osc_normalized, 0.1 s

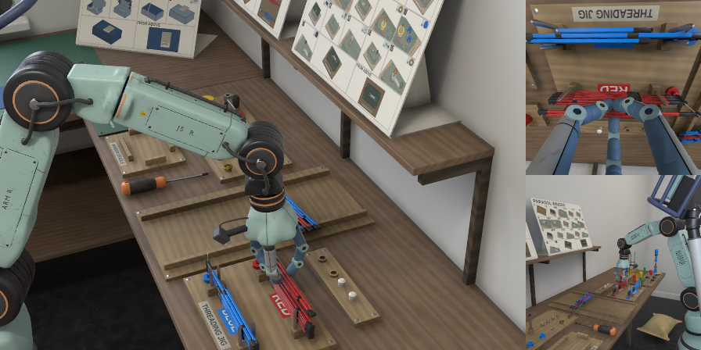R 453 -151 78, 7 -4 -100, 49 87 0, 11, tips 0 -8 147, 7 3 146, -21 13 148. Base. Camera 73 -1149 952, 29 80 -53, 93 -36 -4

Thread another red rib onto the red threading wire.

[-0.006, 0.002, -0.009, 0.000, 0.001, -0.014, 1.00, 0.000, 0.000, 0.000, 0.000, 0.000, 0.000, 0.000, 0.000, 0.000, 0.000, 0.000, 0.000]
